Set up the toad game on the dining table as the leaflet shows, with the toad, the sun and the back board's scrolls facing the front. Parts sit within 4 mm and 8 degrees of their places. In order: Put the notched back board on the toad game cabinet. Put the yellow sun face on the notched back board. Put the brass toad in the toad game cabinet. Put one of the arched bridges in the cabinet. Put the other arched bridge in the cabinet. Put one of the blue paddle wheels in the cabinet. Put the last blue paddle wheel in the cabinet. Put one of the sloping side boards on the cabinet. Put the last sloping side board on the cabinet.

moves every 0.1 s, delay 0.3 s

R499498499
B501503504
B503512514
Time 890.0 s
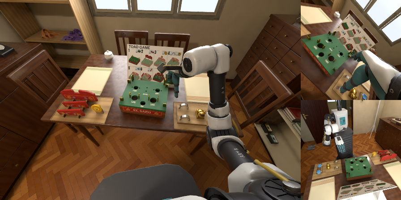C550 R528598353500600500484500599096t515488623i521606624m504606625r487607622l472604602e568610295 E491548

B505525527
B507537540
B508547552
B510555561
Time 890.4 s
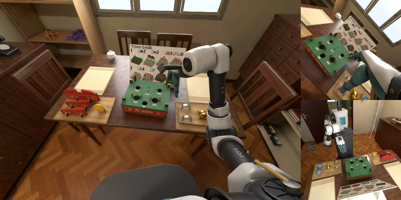C550 R527598353499600500484500599096t515488623i521606624m504606625r487607622l472604602e568610295 E491548

B510562568
B511566572
B510566573
B510564571
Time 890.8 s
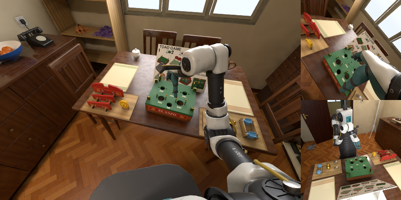C550 R527598353500600500484500599096t515488623i521606624m504606625r487607622l472604602e571611293 E491548

B510560567
B509552558
B508543548
B506532536
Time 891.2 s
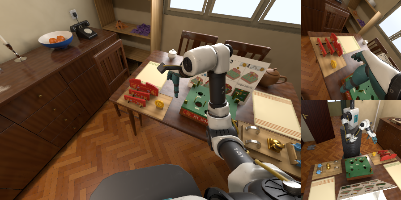C550 R528598352500600500484500599096t515488623i521606624m504606625r487607622l472604602e573610292 E491548

B504520523
hold
hold
hold
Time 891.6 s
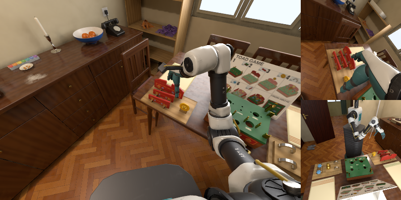C550 R529598353500600500484500599096t515488623i521606624m504606625r487607622l472604602e573610294 E491548

hold
hold
hold
hold
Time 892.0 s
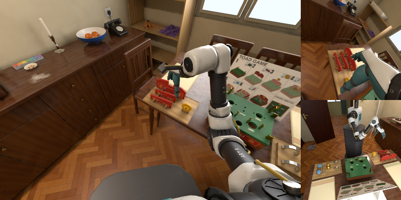C550 R528598353499600500484500599096t515488623i521606624m504606625r487607622l472604602e568610295 E491548

hold
hold
hold
hold
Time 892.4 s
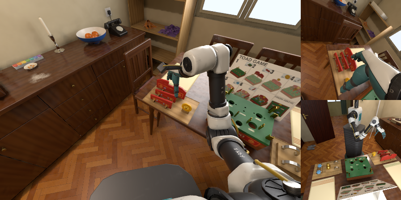C550 R528598353500600500484500599096t515488623i521606624m504606625r487607622l472604602e568610295 E491548

E497500
E479500
E452500
E428500
E422500
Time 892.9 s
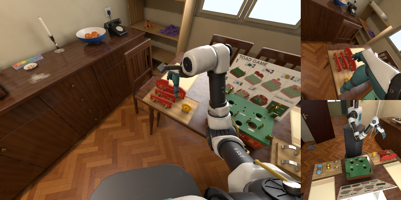C550 R527598353500600500484500599096t515488623i521606624m504606625r487607622l472604602e568610295 E491548

E439500
hold
hold
hold
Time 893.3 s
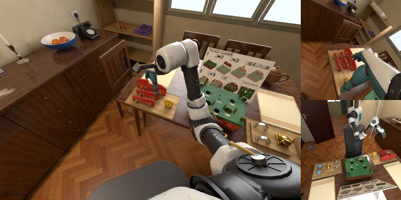C550 R498598356500600500461500592096t515488623i521606624m504606625r487607622l472604602e551610309 E477548

hold
hold
hold
hold
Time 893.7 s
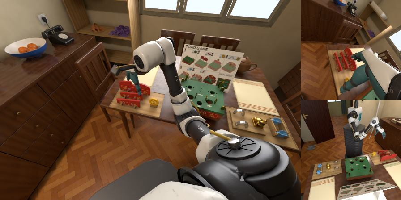C550 R483598355500600500450500587096t515488623i521606624m504606625r487607622l472604602e541610315 E470548

hold
R498498499500500501500
R495498499500500503500
R493499500499501505500
R490499501498501507500
R487498501498501509500
R485498501497502511500
R482497501496502513500
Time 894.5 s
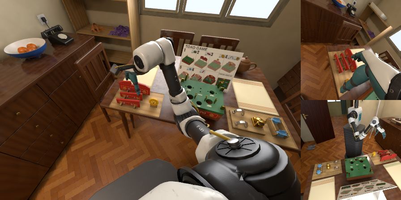C550 R481598355496600499450499587096t515488623i521606624m504606625r487607622l472604602e541610314 E470548

R480497502495503515500
R478495502494503517500
R477494502492504519500
R476491502491505522500
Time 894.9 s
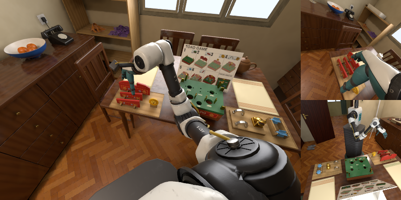C550 R475598356482598495453496588096t515488623i521606624m504606625r487607622l472604602e542611314 E470548

R475489503489506523500
R475487504487506526500
R476484505485507528500
R479482507482508529500
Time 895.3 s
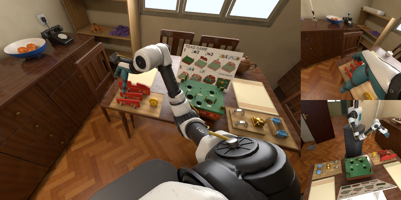C550 R465595357458590487459494591096t515488623i521606624m504606625r487607622l472604602e542612313 E470548

R482479510480509531500
R485477513477510532500
R490476517475511534500
R496475522473512535500
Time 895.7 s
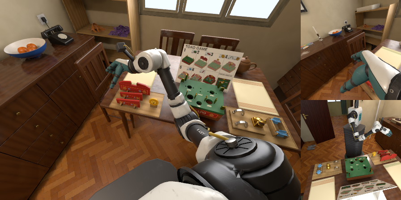C550 R455589359427564477469500595096t515488623i521606624m504606625r487607622l472604602e542614311 E470548

R503476528471512537500
R510478533469513537500
R518483539467514539500
R526488544466515540500
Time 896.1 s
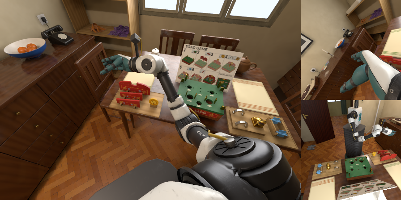C550 R450578366405517475479521596096t515488623i521606624m504606625r487607622l472604602e543616309 E470548

R534494549465516542500
R541499550465516543500
R545502549466516545500
R548503545466515549500
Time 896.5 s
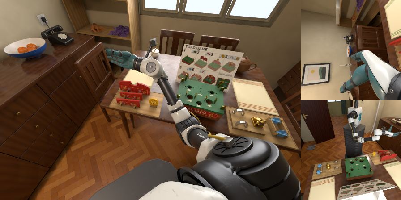C550 R457569383408460498477549584096t515488623i521606624m504606625r487607622l472604602e544618306 E470548

R546502539468514552500
R543501532471513555500
R539502526473512558500
R533506520474510560500
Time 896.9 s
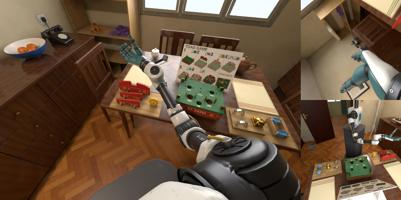C550 R476568404451424543456564563096t515488623i521606624m504606625r487607622l472604602e543619304 E470548

R526512515476509561500
R519520510477509561500
R513526506478509559500
R506531502478510557500
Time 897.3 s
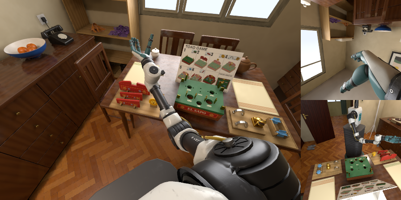C550 R495571418518435574423538551096t515488623i521606624m504606625r487607622l472604602e534620303 E470548

R499532499479511554500
R493532496480511550500
R489530494481512545500
R486527493481512540500
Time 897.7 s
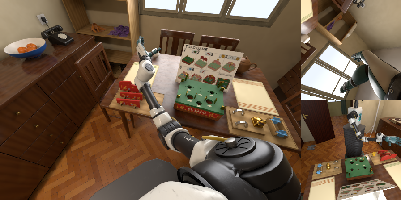C550 R503584422558494581419487557096t515488623i521606624m504606625r487607622l472604602e523619302 E470548

R483523492481512537500
R482519491481511533500
R481516490482511529500
R480512489482510526500
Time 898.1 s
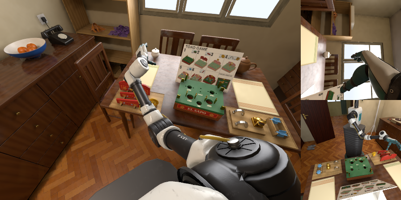C550 R500600420556552565447462576096t515488623i521606624m504606625r487607622l472604602e513615304 E470548

R479509488483510523500
R479506487484509520500
R480504486485508517500
R482502486486506515500
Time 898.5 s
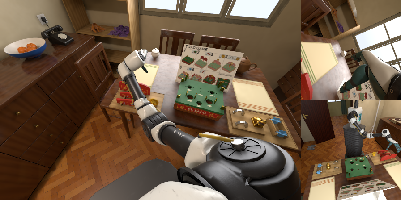C550 R492609415535585540476467591096t515488623i521606624m504606625r487607622l472604602e508609307 E470548

R483501487487506513500
R485499488489505511500
R487499489491504508500
R489498490492503506500
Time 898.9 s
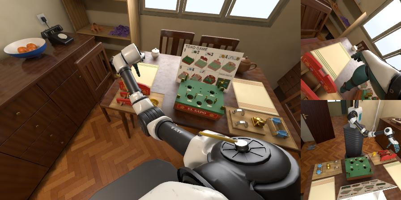C550 R483613410515597518493483598096t515488623i521606624m504606625r487607622l472604602e504604310 E470548

R491498491494503505500
R494498493496502503500
R496498496498501502500
R498497498499500501500
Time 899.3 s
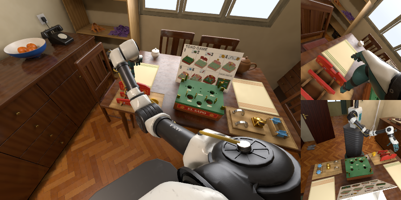C550 R478613405503600504500496600096t515488623i521606624m504606625r487607622l472604602e501601312 E470548

hold
hold
hold
hold
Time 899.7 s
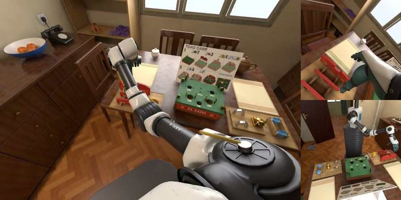C550 R476613404500600500502500600096t515488623i521606624m504606625r487607622l472604602e501600312 E470548

hold
R500497497
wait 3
R499506503500502500500t500508501i500493501m500492500r500492500l500494503
R498515507500503500500t500512501i500488501m500488500r500488500l500491505
